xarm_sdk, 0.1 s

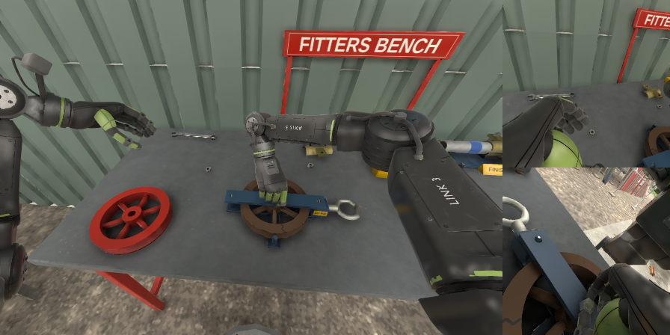R 445 -119 54, -2 1 -100, -98 -20 1, 5, tips 18 33 106, 18 61 108, 7 43 65, -10 41 58, -21 40 52. L 535 212 242, -13 -66 -74, -98 19 0, 58, tips 15 -10 124, 21 -83 125, 4 -83 125, -12 -84 122, -27 -86 109. Base. Head -7 42. Camera 107 -9 495, 74 -9 -67, -12 -99 0
right.set_servo_cartesian([444.5, -118.8, 54.3, 179.3, 0.9, -78.3])
right.set_gripper_position(41)
right.move_thumb(17.9, 32.7, 105.9)
right.move_index(18.0, 61.1, 107.6)
right.move_middle(6.8, 43.5, 65.1)
right.move_ring(-9.8, 40.7, 57.8)
right.move_little(-21.4, 40.2, 52.5)
left.set_servo_cartesian([535.2, 211.9, 242.3, -179.6, -42.6, -101.4])
left.set_gripper_position(511)
left.move_thumb(15.1, -10.4, 124.3)
left.move_index(20.9, -83.2, 125.3)
left.move_middle(4.1, -83.0, 125.4)
left.move_ring(-12.4, -84.2, 121.7)
left.move_little(-27.5, -85.9, 109.0)
base.move(0.0, 0.0, 0.0)
head.move(-7.0, 41.8)

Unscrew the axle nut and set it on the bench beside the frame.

right.set_servo_cartesian([443.1, -119.8, 54.4, 179.5, 0.7, -51.2])
right.set_gripper_position(0)
right.move_thumb(18.8, 42.2, 101.6)
right.move_index(20.0, 50.5, 102.4)
right.move_middle(6.8, 44.0, 63.4)
right.move_ring(-9.8, 41.6, 56.6)
right.move_little(-21.2, 40.5, 52.0)
left.set_servo_cartesian([535.0, 211.9, 242.0, -179.7, -42.6, -101.4])
left.move_thumb(15.2, -10.1, 124.3)
left.move_index(20.9, -83.0, 125.8)
left.move_middle(4.1, -83.0, 125.5)
left.move_ring(-12.5, -84.0, 121.7)
